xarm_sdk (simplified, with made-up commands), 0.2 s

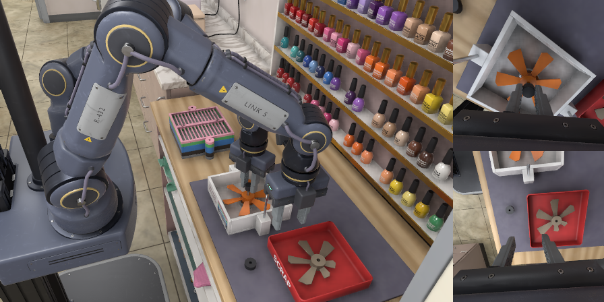R 454 -367 184, 0 0 -100, 100 -1 0, 46. L 466 -143 79, 0 0 -100, 49 -87 0, 21. Base. Camera 141 -803 755, 29 74 -61, 94 -34 3
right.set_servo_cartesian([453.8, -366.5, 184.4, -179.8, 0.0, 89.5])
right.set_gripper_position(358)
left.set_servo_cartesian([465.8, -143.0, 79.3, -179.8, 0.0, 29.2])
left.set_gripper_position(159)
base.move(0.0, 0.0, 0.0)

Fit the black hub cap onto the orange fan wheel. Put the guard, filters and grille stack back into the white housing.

right.set_servo_cartesian([453.7, -366.4, 184.5, -179.8, 0.1, 89.5])
left.set_servo_cartesian([465.1, -143.4, 69.0, -179.9, 0.0, 29.2])
left.set_gripper_position(0)
